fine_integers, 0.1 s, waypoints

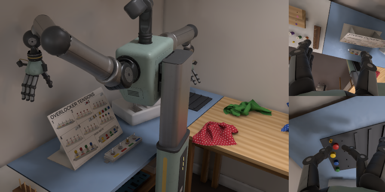R 76 -840 100, 0 0 -100, -92 38 0, 24, tips 0 -22 144, 23 102 129, 0 20 147, -23 102 129. L 409 338 429, 0 0 -100, 0 -100 0, 126, tips 0 76 145, 23 -74 147, 0 -74 147, -23 -74 147. Base. Camera -546 1377 1047, 36 -83 -43, -91 -40 2
7628,-84035,10045,-17414,26115,-64,2441,0,-2185,14443,2303,10221,12923,0,2026,14702,-2303,10208,12944,40875,33829,42875,-31405,-8,33,12610,0,7574,14486,2303,-7404,14655,0,-7404,14655,-2303,-7404,14655,0,0,0

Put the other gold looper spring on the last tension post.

7631,-84021,10059,-17378,26119,-40,2465,0,-2281,14534,2303,10208,12922,0,2049,14683,-2303,10236,12920,40881,33854,42866,-31416,-9,21,12610,0,7573,14486,2303,-7404,14655,0,-7404,14655,-2303,-7404,14655,280,-31,1
